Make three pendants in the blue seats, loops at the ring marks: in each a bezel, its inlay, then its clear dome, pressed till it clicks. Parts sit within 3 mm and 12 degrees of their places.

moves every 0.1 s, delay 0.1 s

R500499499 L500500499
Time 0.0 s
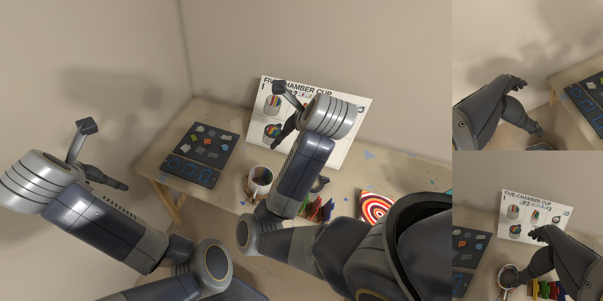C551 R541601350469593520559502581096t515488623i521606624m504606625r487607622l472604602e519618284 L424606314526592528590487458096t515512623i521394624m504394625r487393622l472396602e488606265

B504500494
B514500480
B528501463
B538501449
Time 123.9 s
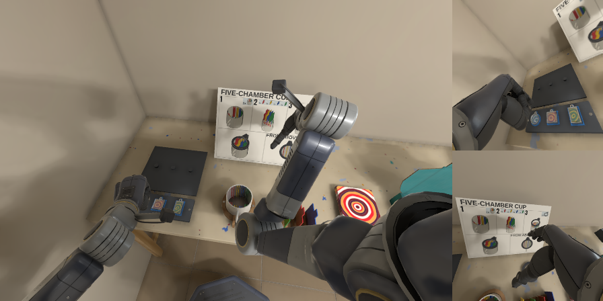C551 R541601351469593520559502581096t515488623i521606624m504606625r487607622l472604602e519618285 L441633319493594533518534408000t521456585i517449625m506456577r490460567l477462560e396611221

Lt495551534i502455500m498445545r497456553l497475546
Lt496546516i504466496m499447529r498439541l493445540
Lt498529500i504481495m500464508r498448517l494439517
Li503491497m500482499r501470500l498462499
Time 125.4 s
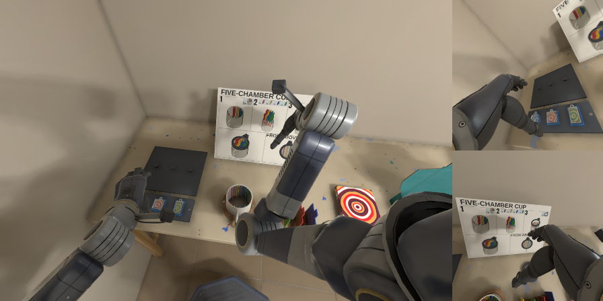C551 R541601351469593520559502581096t515488623i521606624m504606625r487607622l472604602e519618285 L441633319493594533518534408096t515512623i521394624m504393625r487393622l471396602e396611221

done
